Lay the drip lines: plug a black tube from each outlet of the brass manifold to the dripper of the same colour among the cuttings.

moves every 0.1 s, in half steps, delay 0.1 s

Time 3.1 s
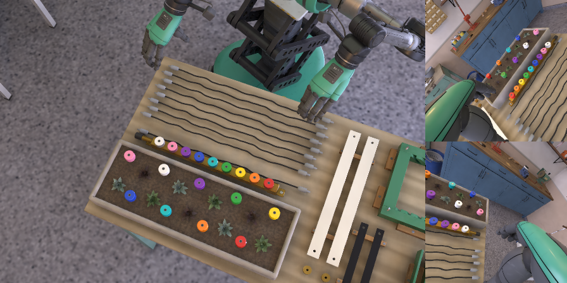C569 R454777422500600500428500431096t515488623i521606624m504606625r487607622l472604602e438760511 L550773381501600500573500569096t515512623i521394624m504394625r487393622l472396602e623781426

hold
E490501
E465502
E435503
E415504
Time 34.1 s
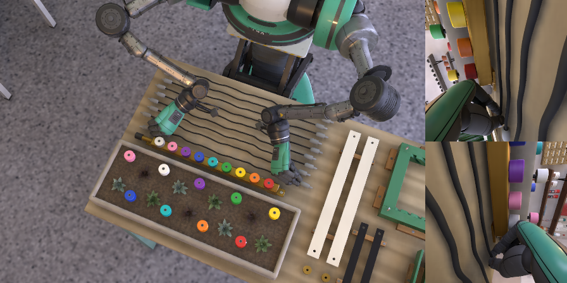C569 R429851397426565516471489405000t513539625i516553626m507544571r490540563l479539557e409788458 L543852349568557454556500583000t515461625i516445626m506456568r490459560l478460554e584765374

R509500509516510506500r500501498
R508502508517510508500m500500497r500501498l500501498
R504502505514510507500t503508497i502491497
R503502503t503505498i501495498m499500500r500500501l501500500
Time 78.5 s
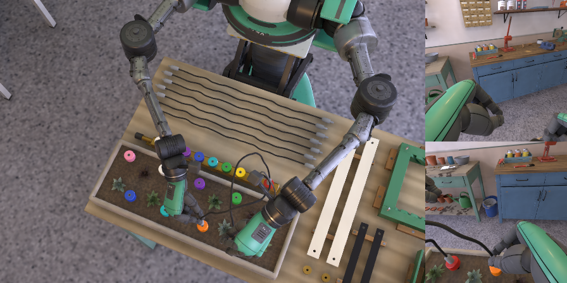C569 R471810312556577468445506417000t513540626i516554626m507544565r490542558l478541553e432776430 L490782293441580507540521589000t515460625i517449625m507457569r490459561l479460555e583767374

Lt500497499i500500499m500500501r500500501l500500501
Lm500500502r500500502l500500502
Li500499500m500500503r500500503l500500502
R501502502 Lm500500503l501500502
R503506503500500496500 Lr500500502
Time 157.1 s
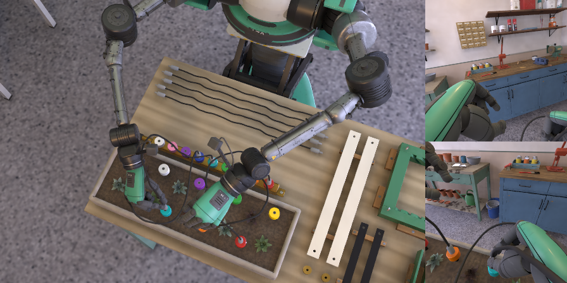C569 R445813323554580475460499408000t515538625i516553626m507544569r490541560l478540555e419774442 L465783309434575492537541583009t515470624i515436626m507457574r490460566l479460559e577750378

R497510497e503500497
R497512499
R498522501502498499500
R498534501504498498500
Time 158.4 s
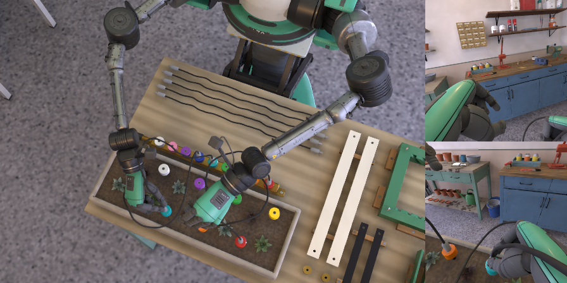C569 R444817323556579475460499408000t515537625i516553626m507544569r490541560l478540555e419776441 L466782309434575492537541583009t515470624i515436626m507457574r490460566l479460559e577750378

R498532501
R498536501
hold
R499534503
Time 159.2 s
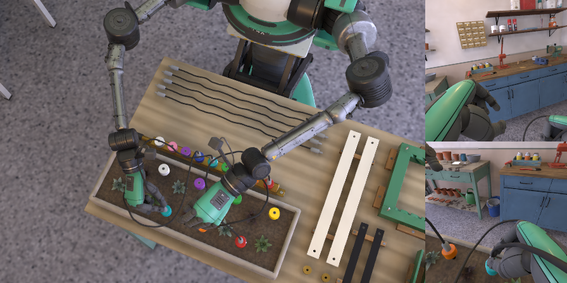C569 R444817323556580476460500408000t516537625i516553626m507544569r490541560l478540555e419776441 L465783309434575492537541584009t515470624i515436626m507457574r490460566l479460559e577750378

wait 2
Rr500500501
Rt500506498i501494498m500500501r500500502l501500501
Rt500500499i500502499m500499504r500499503l500500502
Rt499495499i499507499m500500505r500499505l500500503
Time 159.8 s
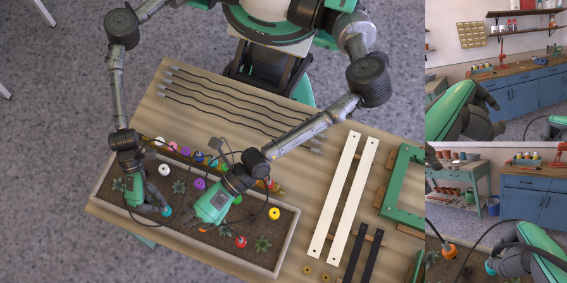C569 R444817323555580477460501408000t516537625i516553626m507544569r490541561l478540555e420776441 L465782309434575492537541584009t515470624i515436626m507457574r490460566l479460559e577750378

Ri499508499r500499503l500500502
Rt499495500i499507500r500500502l500500502
Rt500498500i500503500
hold
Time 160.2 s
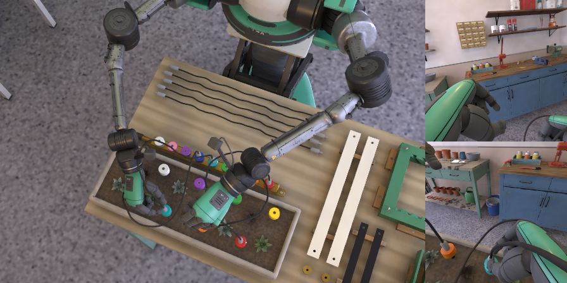C569 R443817323555580477460501408005t515533624i515561625m507544574r490540565l478540558e420776441 L465783309434575492537541583009t515470624i515436626m507457574r490460566l479460559e577750378

R501498502t500497500i499503500l501499501
R497494503t500494500i499506500
R491486504
R484472507
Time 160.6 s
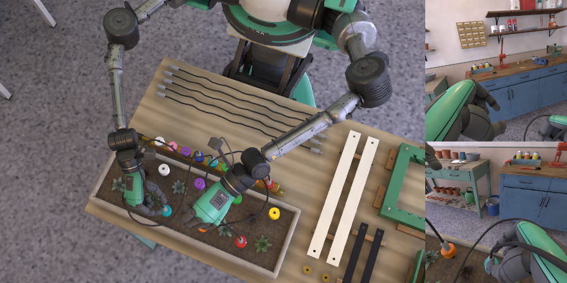C569 R443817323555580477460501408010t515529624i515564625m507544574r490540566l479539560e419776442 L465783309434575492537541584009t515470624i515436626m507457574r490460566l479460559e577750378

R476460511
R470452511e492480512
R463448510e495478509
R458444510e497480503
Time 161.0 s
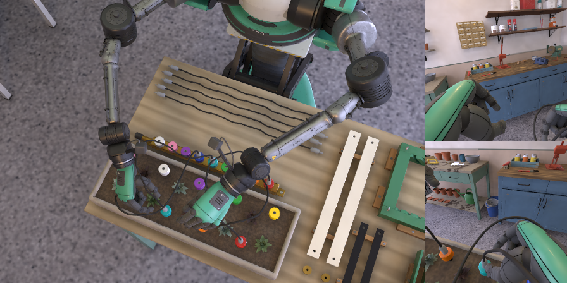C569 R438809325555580477460501408014t515526624i515567625m507544574r490540566l479539560e418773444 L465783309434575492537541583009t515470624i515436626m507457574r490460566l479460559e577750378

R456440509
R453438508
R451438508
R447440515
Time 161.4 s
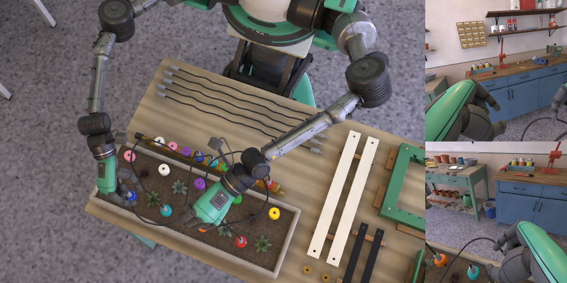C569 R428796327555580477460501408015t515526624i515567625m507544574r490540566l479539560e418769445 L465783309434575492537541584009t515470624i515436626m507457574r490460566l479460559e577750378

R445442520
R442444528
R443452534
R455466531
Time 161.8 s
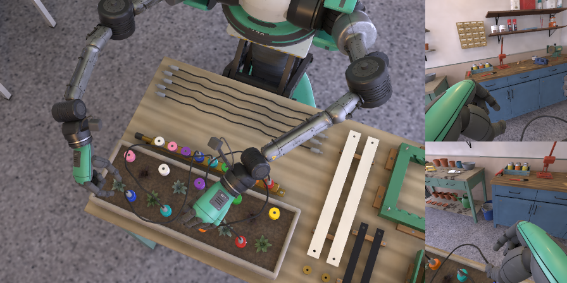C569 R416784331555580477460501408015t515526624i515567625m507544574r490540566l479539560e418766445 L465783309434575492537541584009t515470624i515436626m507457574r490460566l479460559e577750378

R471478519
R486488508
hold
hold
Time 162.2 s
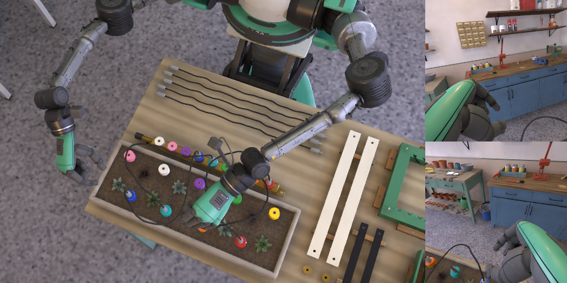C569 R409778336555580477460501408015t515526624i515567625m507544574r490540566l479539560e417764446 L465783309434575492537541584009t515470624i515436626m507457574r490460566l479460559e577750378

hold
hold
hold
R500498511500500504500t500503500i500497500e489492516 L510498507497498497500t500497500i500505500
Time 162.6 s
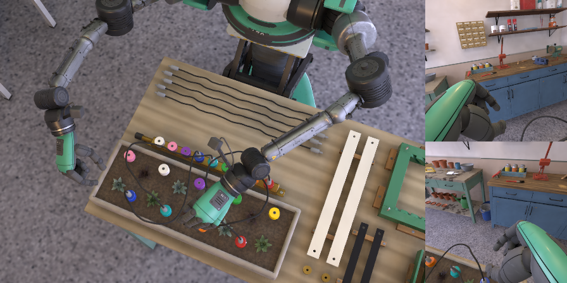C569 R409778336555580477460501408015t515526624i515567625m507544574r490540566l479539560e417764446 L465783309434575492537541584009t515470624i515436626m507457574r490460566l479460559e577750378

R500496524500500509500t500504500i500496500e479488536 L521496517495498493500t500496500i501506500e524492505
R501492546500502515500t500504500 L540492531490496487500t500496500i501506500e549494507
R505494561502502523500t500504500i500496500 L557494540487494481500t500496500i501506500e564486516
R512498571502502530500t500503500i500496500 L573496546486492478500t500496500i501506500e570478524
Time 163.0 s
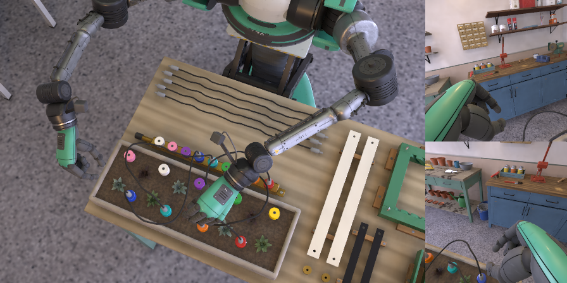C569 R409778341550584477460499408009t515530624i515564625m507544574r490540566l479539560e413762454 L470783312438578488537542583003t515467624i516442626m507457574r490460566l479460559e583749379

R518508575503504531500t500503500i500496500 L586508547486490473500t500496500i501506499e573484527
R524516570506504533500t500503500i501496500 L592514545485490472500t500496500i500504499
R529522566508504534500t500504500i501496500 L593520542486488469500t500496500e572506525
R530524563508504534500i501496500 L594524539488488468500t500496500e567514523
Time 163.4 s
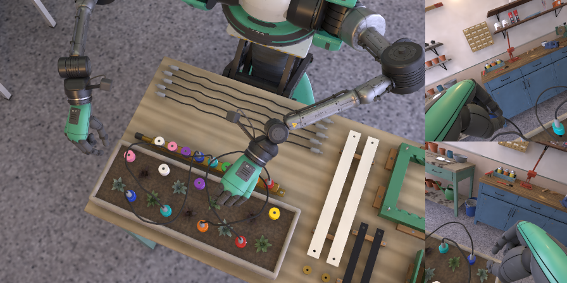C569 R411780356528593477458491410003t515533624i516559625m507544574r490540566l479539560e406760471 L488783321454585475539545580000t515462624i517449625m507457574r490460566l479460559e598746385

R531524565508504534500t500504500i500496500 L595524537488488468500e566526521
R529524566506502534500t500504500i500496500 L594522539488488468500t500495498i501506498m500500499r500500499e563528523
R529526566508502534500t500504500i500496500 L594524539488488468500m500500497r500500497l500500498e560538522
R530526563508504534500t500504500i501496500 L594524539488488468500
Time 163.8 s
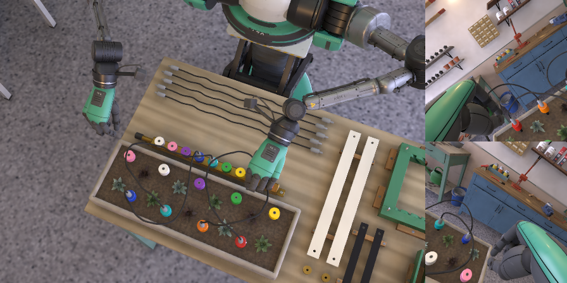C569 R417786370503598481458484411000t515538624i516554625m507544574r490540566l479539560e404759483 L509788329477590463541544580000t515460625i517448626m507457574r490460566l479460559e613751390

R529528561508504534500t500504500 L591528538489488470500m500500497r500500497l500500497
R528532558510504533500t500503499i501496499 L581532534491488469500m500500497r500500497e539536520
R524538550514504531500t501510497i502489496m500499498r500500498l500500498 L568538529494488466500r500499498l501500498e522526510
R518548536517504529500t500505498i500494498m500500497r500500497l501500497 L546548521499490463500r500499498e498506496
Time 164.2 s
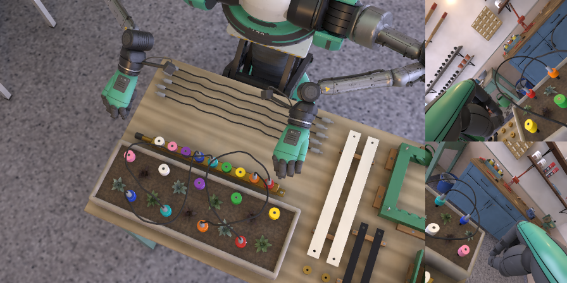C569 R422792384477597487460478411000t515540625i517552626m507544574r490540566l479539560e403760488 L529793337499588453544543579000t515460624i517449625m507457570r490460562l478460556e624759395

R512558523521504528500i500495498m500500497r500500497 L526558515502490464500
R511566515523504527500m500500497r500500497l500501498 L511566510504490463500
R510568509524504524500l500500499 L504568509506488464500t501496499i501504499
R510568507524504524500t500501499i500499499m500500499r500501500 L504566509506488464500t500499500i500501500m500500501r500500501l500500501e438490458
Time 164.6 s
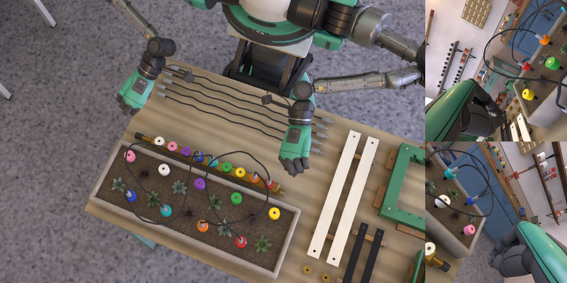C569 R424804391457590501461483410000t515540624i517551625m507544570r490540563l479539556e404759482 L537805341525585454547531583000t515460624i517449625m507457569r490459561l479460555e621759392

R508568508524502524500t500495500i499505501m500500503r500500502l500500502 L504566509504490465500t500504500i499494500m500500503r500500502l500500502e436500458
R509570509524502524500t500492500i499510500m499500505r500501503l500500504 L504568509504490465500t500508500i499490500m500500505r500499504l500500503
R509570509522504525500r500500502l500500503e525500428 L504568509504490465500t500506500i499491500
R508572508522504525500m500500502r500500502e530506423 L504570509504490465500r500500502l500500502
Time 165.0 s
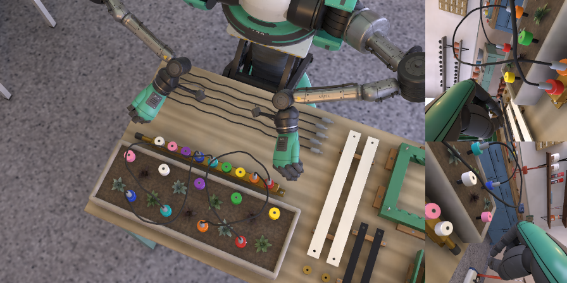C569 R426819393441579518461492408000t515536624i516556626m506544572r490540564l479539558e407759468 L539819343550576460546516587000t515464624i516444625m507457572r490459563l479460557e607758383

R508570508522502525500e530516425 L503570507503490468500r500501501
R508568508519502522500e530526434 L503568507501492473500r500501501
R505562507513502519500e528528444 L503562507501494478500r500501501
R504546505507500512500 L502544505500496485500l501501501
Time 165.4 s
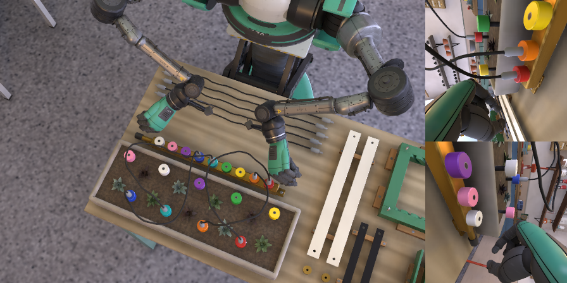C569 R427834395429563531460499408005t515532624i516561625m506544574r490540566l478539559e414762452 L541834345570563466542503591005t515467624i516439626m507457574r490459565l478460559e591761376

R503530503504500505500 L502530504500498491500
R502514504501500502500 L501516502
L500506500499500498500
hold
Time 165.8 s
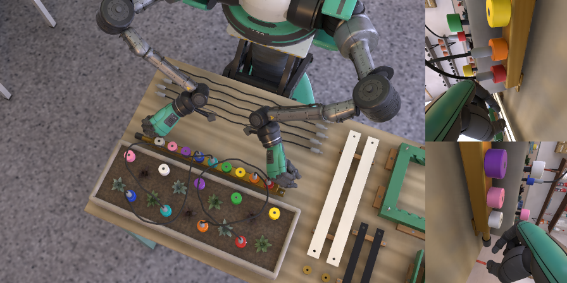C569 R427841396425557533459500409005t515532624i516561625m506544574r490540566l478539559e417766446 L541841346575557467540500592005t515467624i516439626m507457574r490460566l479461560e585765374

hold
hold
Li500499499
hold
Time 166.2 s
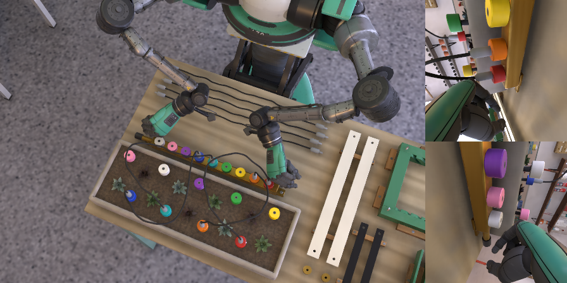C569 R427841396425558533460500409005t515532624i516561625m506544574r490540566l478539559e417766447 L541841346575557467540500592005t515467624i516439626m507457574r490460566l479461560e585765374

hold
B493500500
Li499499501 B479500500
B464500500
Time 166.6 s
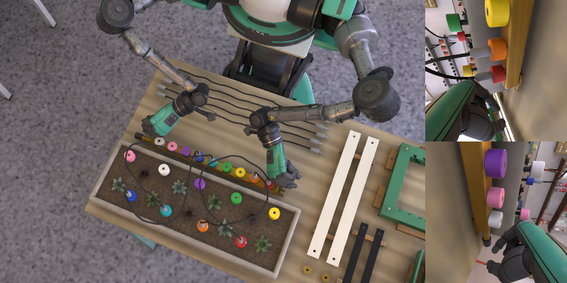C569 R427841396425558533460500409005t515532624i516561625m506544574r490540566l478539559e417766447 L541841346575557467540500592005t515467624i516438625m507457574r490460566l479461560e585765375

R505492511 Li500500501 B453500500
Li500501500 B447500501
B448500501
B457500500
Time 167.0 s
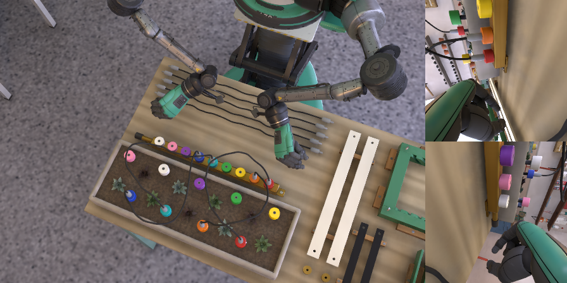C569 R435840414425558533460500409005t515532624i516561625m506544574r490540566l478539559e425766464 L549841364576557467540500592005t515467624i515438626m507457574r490460566l479461560e592765392

B471500500
B487500500
hold
hold
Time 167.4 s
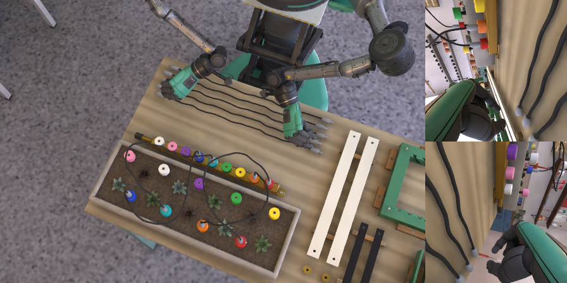C569 R441840427425558532460499408005t515532624i516561625m506544574r490540566l478539559e430766477 L555840377575557467540501592005t515467624i515438626m507457574r490460566l479461560e598765405

hold
hold
hold
hold
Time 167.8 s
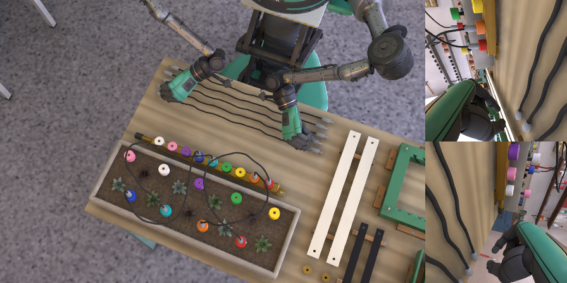C569 R440841426425558533460500409005t515532624i516561625m506544574r490540566l478539559e430766477 L554841375576556467540500592005t515467624i515438626m507457574r490460566l479461560e598765404

hold
hold
hold
hold
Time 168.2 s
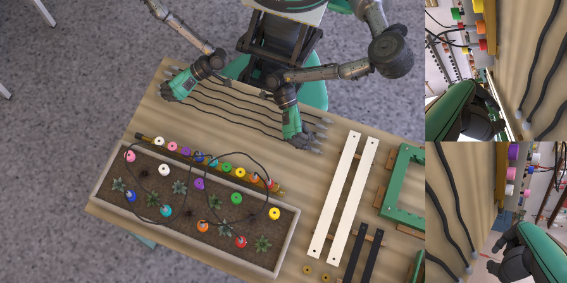C569 R440841426425558533460500409005t515532624i516561625m506544574r490540566l478539559e430766477 L555841376576557467540500592005t515467624i515438626m507457574r490460566l479461560e598765404

R498518501 L500518500
R497536499 L499538498
R497540499 L499544498
R499536498 L499536498
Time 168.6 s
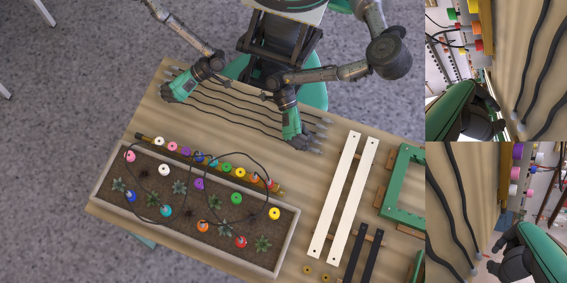C569 R440845426425558533459500409005t515532624i516561625m506544574r490540566l478539559e430768476 L555845376576556467540500592005t515467624i515438626m507457574r490460566l479461560e596767404

R501530502 L500528500
R501522502t500502500i500498500 L501522502t500497500i500503500
Rt500505500i500496500 L501512502t500495500i501506500
R500502500i500495500 L502504504i501506500
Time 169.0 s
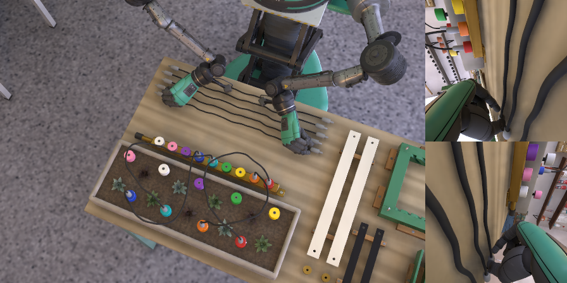C569 R440851426425557533460500409005t515533624i516561625m506544574r490540566l478539559e431772474 L554852375576556467540500592004t515467624i515439626m507457574r490460566l479461560e594772403

Rt500504500i500495500 L502500504t500495500i501507500
Rt500504500i501495500 Lt500496500i501508499
Rt500504500i501494499 Lt500496500
Rt500504500i500498499 Lt500497499i501508498
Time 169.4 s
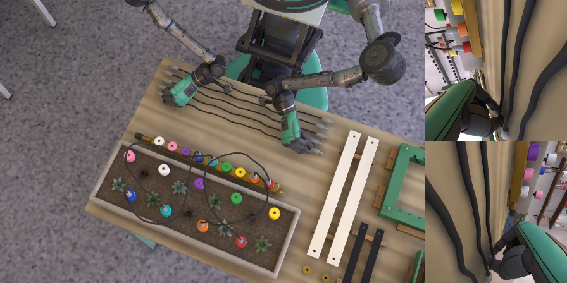C569 R440852426425558533460500409000t515538624i516557626m506544574r490540566l478539559e431772474 L554852376576556467540500592000t515462625i516443627m507457574r490460566l479461560e594772403

Rt500504499i501492498 Lt501492497i502513496m500500499r500500498l500499498
Rt501508497i502488497m500500497r500500498l501500498 Lt501491497i503514496m500500497r500500497l500500498
Rr500500497 Li502512496r500500497l500500497
Rm500500497r500500497l501500497 Li502512496m500500497r500500497
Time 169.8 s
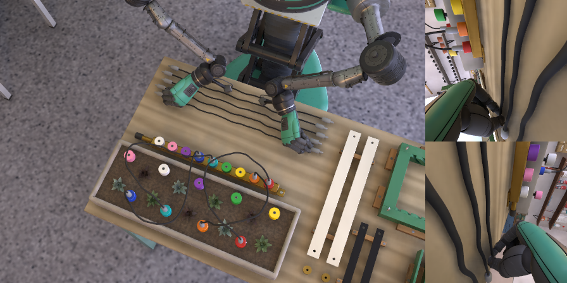C569 R440852426425558533460500409000t515539625i516556626m506544573r490540565l479539559e431772474 L555852376576556467540500592000t515462625i516445627m507457573r490460564l479461558e594772403

Rm500500497r500500497 Lm500500497l500499498
Rm500500497r500501498l500501498 L501500502503498501500r500499498
R502492499498500496500 L499492503502498504500l500499499
R504482498497500493500 L496482502501500508500e512484503
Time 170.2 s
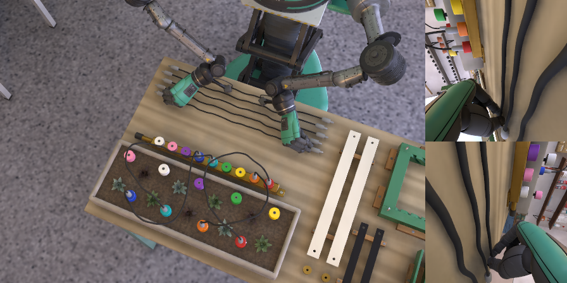C569 R440851426425558533460500409000t515538625i516554626m506544569r490540561l479540556e431772474 L554852376576557467540500592000t516462625i516447626m507457569r490460562l479460556e594772403

R507462497494500485500 L492462501505498515500e529472507
R513446494492498477500r500500499l500500499 L490448502508496523500e546470510
R514434487491498469500m500500498r500501498e474462551 L492440497511496530500m500499498r500499498l500500499e557474516
R513430481489500465500l500500498e475466553 L495438489512494532500l500500498e566476521
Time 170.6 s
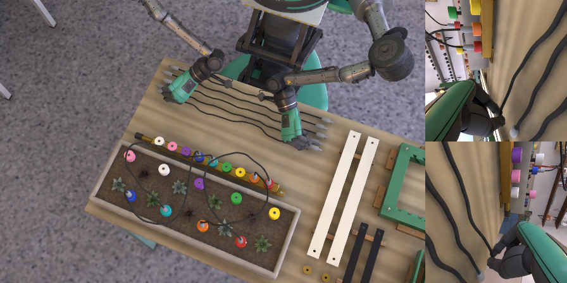C569 R442845425432567530460500408000t515538625i516554626m506544568r490541561l479540555e428768479 L553845376569566471538501592000t516463625i517447626m507457569r490459561l478460555e600767404

R513428475491502465500m500501498r499501498l500501498e479474551 L497442479515492533500m500499498e564480522
R512430473493502464500e482482543 L499448474516492532500m500500498r499499498l500499498
R511430471495500463500m500500499 L502450469516492532500
R511432471495500463500m500500499 L503452466516494530500
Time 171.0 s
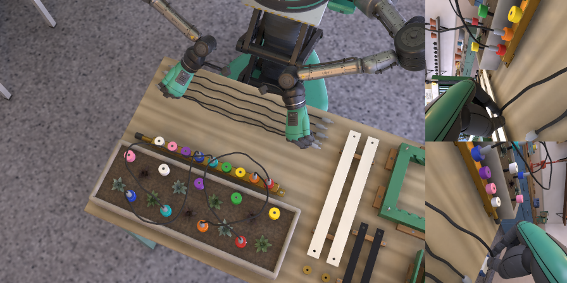C569 R446830420452584525461504408000t515538625i516553626m506544566r490542558l478541553e423762490 L551834373552583482533500594000t516463625i517447626m507455566r490458559l478459553e614763409

R511434471493500464500 L503454468516494530500
R510434469493502464500 L503452468516494532500l501500500
R511436467495502463500 L504452463516492532500
R514438461495502463500e505488498 L504454459516492530500
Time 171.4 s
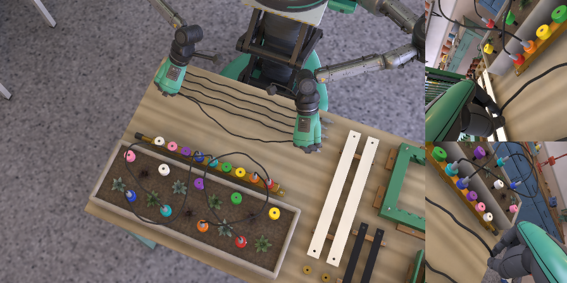C569 R449816413477595521463511408000t515538625i516553626m507544565r490542558l478541553e421760496 L551824366531595495529496596000t516463625i517447626m507456565r490458558l478459552e625763414

R517442453495504465500 L505458452516490530500
R519446448495504465500 L506460445516490530500
R521450445493504464500 L506460440516490530500
R523454444493506464500 L506462438517488529500e492494497
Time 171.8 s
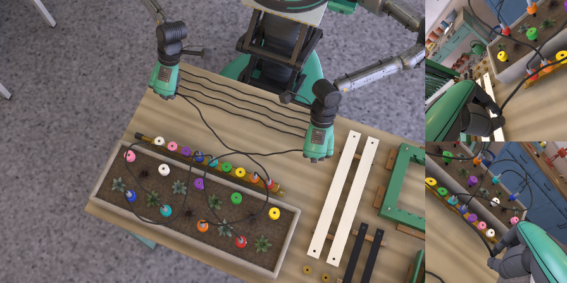C569 R454803403504598517465518408000t515538625i516553626m507544565r490542558l478541553e422759494 L551815356509599508524490597000t516463625i517447626m507456565r490458558l478459552e629765416

R523452442495506463500 L506462438517488529500
R523454442495506465500 L506462438516488530500
R526458440494506466500 L502468440515490528500
R532464438493506468500 L497470444514490527500
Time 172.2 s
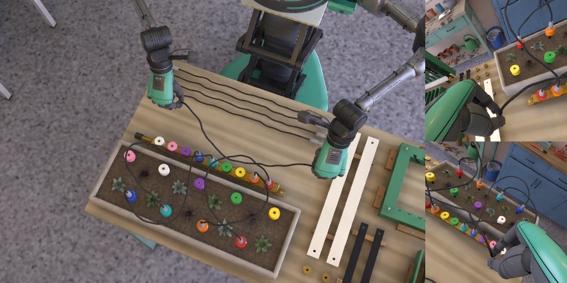C569 R460792390531594513466523409000t515538625i516553626m507544565r490542558l478541553e426759486 L551807344485597521519482597000t516463625i517447626m507456565r490458558l478459552e626764414

R542476436493504475500e530500454 L487478451510490524500
R552490434493502479500e537500451 L476484456504492520500
R563502431492502486500 L464492463500494515500
R571510427491504491500m500500501l501499501 L458500468499496513500
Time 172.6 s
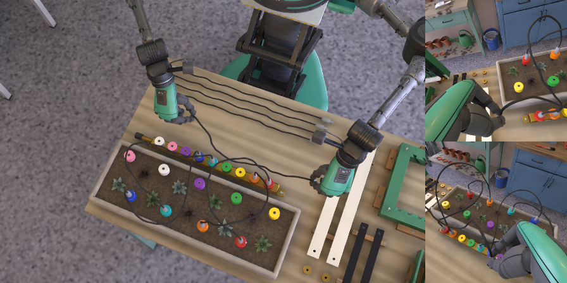C569 R469787376550586508469526408000t515538625i516553626m507544565r490542558l478541553e433760475 L548801333467590527516477596000t516463625i517447626m507456565r490458558l478459552e619765410

R573512426490504491500m500500502r500500501 L454500470497496512500
R575514428490502491500 L452500471497496512500
R575516428490502491500m500499502r500499502l500500501 L452500471499496512500
R573516428490504491500l500500501e578512448 L454502470499496512500e454502485
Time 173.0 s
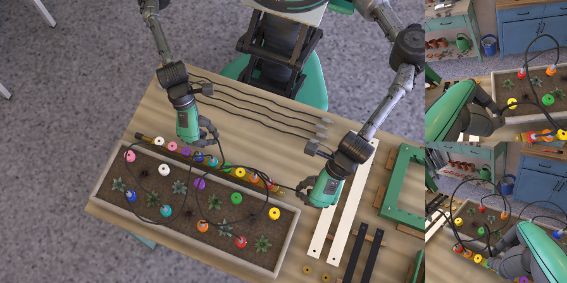C569 R485789360556583502470523407000t515538625i516553626m507544567r490542559l479540554e445763463 L538801325458587525515480597000t516463625i517447626m507456565r490458558l478459552e610767407

R567524433489504494500 L457506473497496512500
R559534441488502497500m500500501l501500501 L464510477493496514500
R545552458485502500500 L474520485488496512500
R528568474480502504500 L485530491485498511500
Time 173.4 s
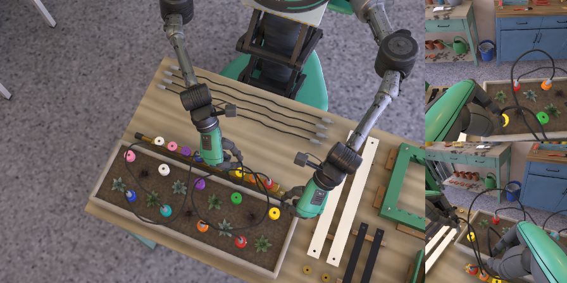C569 R500794345560580495469518406000t515538625i516553626m507543568r490541561l478540555e461767453 L528802319449583522515483597000t516463625i517447626m507456565r490458558l478459552e601768404

R513572490481500506500 L492536497483498510500
R504566498483500505500e468524512 L496538502484498507500
R502548504486500504500e474510509 L500530504489500505500
R500528504493500503500m500500499r500500499l500500499 L502518504493500503500
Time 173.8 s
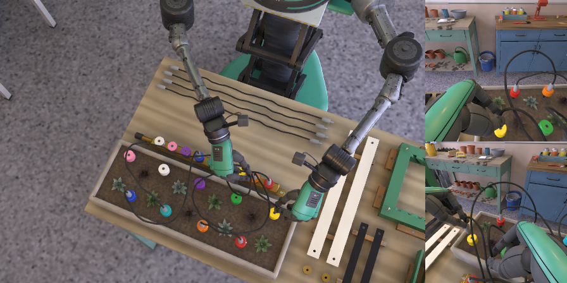C569 R504809341557581484468504405000t515538625i516553626m507544569r490541561l479540555e458774453 L526810318444582511514496599000t516463625i517447626m507456565r490458558l478459552e607773405

R499510503m500501498r500501498l500500498 L503506501
R501502502m500500497
Rm500500498r500501498l500501499
hold
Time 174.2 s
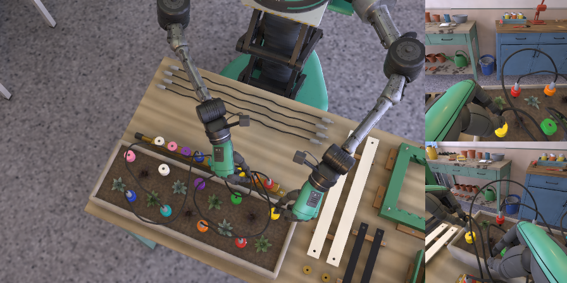C569 R504813341556581482468500405000t515538625i516553626m507544567r490542559l478540554e456774454 L526812318443581509514499599000t516463625i517447626m507456565r490458558l478459552e609774405

R500502504 L498500501
R490520522498500496500m500501499l501500499 L495502504502502504500
R479540542498500495500 L494504507501502506500
R476548550497500493500 L496504506501500506500
